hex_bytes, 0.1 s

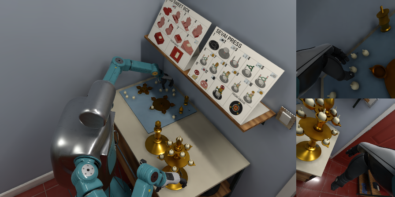R 92 1075 508, 0 100 0, 97 0 25, 96, tips 15 -12 123, 21 106 124, 4 106 125. L 137 1292 1418, 0 100 0, -88 0 -47, 37, tips 15 -21 125, 24 -73 125, 6 -73 126. Base. Camera 1347, 0 71 71, 100 1 0

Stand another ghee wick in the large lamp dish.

80080080080080080000080080080080080080080080080080A7FF8598008008009BC800800800800800800800800800800800800
